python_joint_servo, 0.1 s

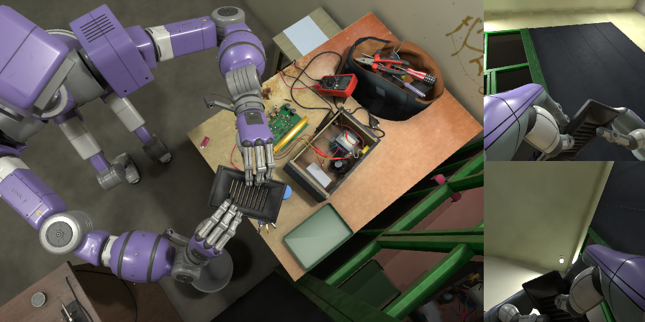R joints 119 -6 -87 40 -129 -72 -108, 583 206 365, -30 91 28, 26 -20 94, 3, tips 16 37 124, 20 56 126, 4 54 125, -12 51 121. L joints 53 75 11 121 72 -19 24, 567 274 375, 78 -47 -42, -43 8 -90, 4, tips 15 -35 124, 21 -54 126, 4 -53 125, -13 -52 122. Torso joints 224. Camera 648 189 1001, -19 14 -97, 57 82 1
right.servo_j([2.083, -0.104, -1.525, 0.697, -2.248, -1.249, -1.881])
right.gripper.move(0.003)
right.move_thumb(0.016, 0.037, 0.124)
right.move_index(0.020, 0.056, 0.126)
right.move_middle(0.004, 0.054, 0.125)
right.move_ring(-0.012, 0.051, 0.121)
left.servo_j([0.921, 1.303, 0.201, 2.118, 1.263, -0.328, 0.419])
left.gripper.move(0.004)
left.move_thumb(0.015, -0.035, 0.124)
left.move_index(0.021, -0.054, 0.126)
left.move_middle(0.004, -0.053, 0.125)
left.move_ring(-0.013, -0.052, 0.122)
torso.move(0.224)

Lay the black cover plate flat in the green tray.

right.servo_j([2.083, -0.105, -1.524, 0.695, -2.248, -1.252, -1.882])
right.gripper.move(0.000)
right.move_thumb(0.015, 0.041, 0.122)
right.move_index(0.020, 0.052, 0.125)
right.move_middle(0.004, 0.052, 0.124)
right.move_ring(-0.012, 0.050, 0.120)
left.servo_j([0.921, 1.302, 0.202, 2.118, 1.262, -0.330, 0.421])
left.gripper.move(0.000)
left.move_thumb(0.017, -0.054, 0.117)
left.move_index(0.020, -0.044, 0.121)
left.move_middle(0.004, -0.049, 0.123)
left.move_ring(-0.012, -0.049, 0.121)
